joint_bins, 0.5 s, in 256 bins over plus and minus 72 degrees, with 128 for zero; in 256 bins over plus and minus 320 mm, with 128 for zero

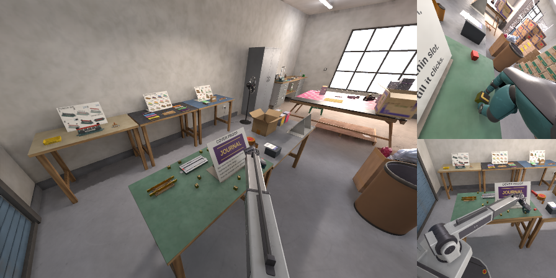R joints 28 85 284 -34 -68 68, 744 -463 15, 0 1 -100, 4 -100 -1, 1, tips 15 31 122, 17 60 122, 6 32 80, -8 30 72, -17 30 63. Torso joints 582. Base. Camera 41 145 786, 83 -23 -51, -27 -96 0

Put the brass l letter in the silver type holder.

127 132 123 129 126 122 0 128 128 128 128 128 128 128 128 126 128 127 126 128 128 127 128 128 128 128
